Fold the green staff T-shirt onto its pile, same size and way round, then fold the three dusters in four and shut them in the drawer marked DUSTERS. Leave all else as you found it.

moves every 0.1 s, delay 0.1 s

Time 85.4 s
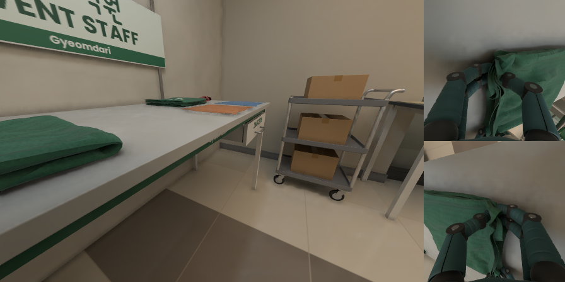C520 R420521241521591535454540421003t500489643i512510645m488510645e466458267 L378521266520591535547460579003t500510643i512490644m488489645e373451173 E466520

R500495500e500490497 L500495500
R500491501e501488498 L500490500e501497500
R500489501e502487499 L500487501
R501487500 L500485501
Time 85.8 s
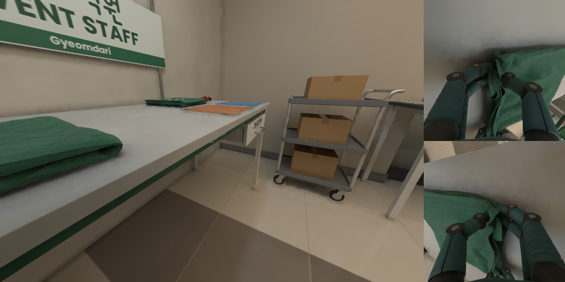C520 R421516237520591535455540420003t500489643i512509645m488510645e467452262 L379516260520592535545460579003t500510643i512490644m488490645e375450167 E466520

R501485500 L501484501
R501485502 L501485501
R501484503 L501484503
R502484504499500501500 L502484504499500500500
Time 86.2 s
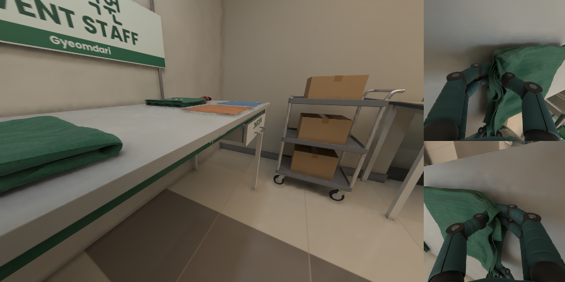C520 R421510237520591535455540420003t500489643i512509645m488510645e468448263 L379510261520591535545460580003t500510643i512490644m488490645e375449167 E466520

R503485505 L503485505498500501500
R504486506499500501500 L504486506
R504488505499500500500 L504487506499500501500
R503490505499501500500 L503490505
